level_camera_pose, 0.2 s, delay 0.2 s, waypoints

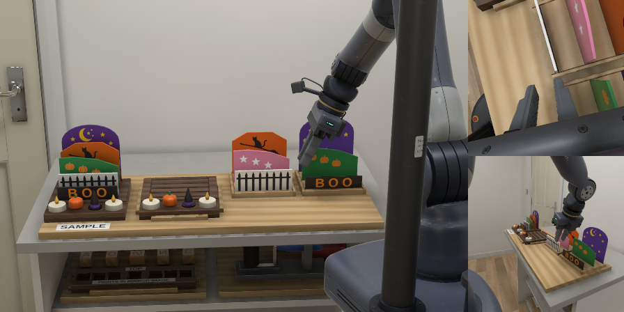R 152 595 1625, -42 91 -2, -4 0 100, 23. Camera 708, 0 34 94, 100 1 0
R538649656458591498496500600023

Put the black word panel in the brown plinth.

R550649660458591498495500600023
